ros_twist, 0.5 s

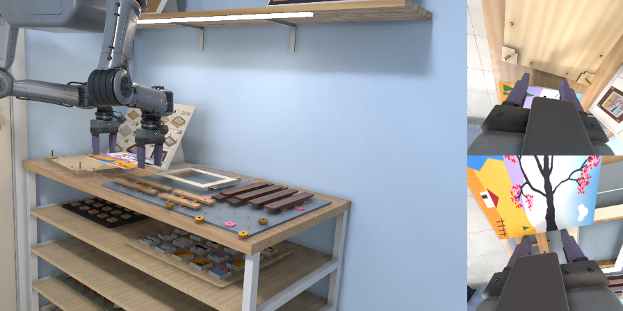R 217 -187 83, 0 1 -100, 98 -21 0, 62. L 274 75 84, 0 -1 -100, 98 -21 0, 62. Base. Camera -961 -1099 402, 88 44 -18, 46 -89 6

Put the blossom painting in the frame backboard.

right_twist: {linear: {x: 0.000, y: 0.000, z: 0.000}, angular: {x: 0.00, y: 0.00, z: 0.00}}
right_gripper: {position: 0.062}
left_twist: {linear: {x: 0.000, y: 0.000, z: 0.000}, angular: {x: 0.00, y: 0.00, z: 0.00}}
left_gripper: {position: 0.062}
cmd_vel: {linear: {x: -0.030, y: 0.098}, angular: {z: 0.002}}
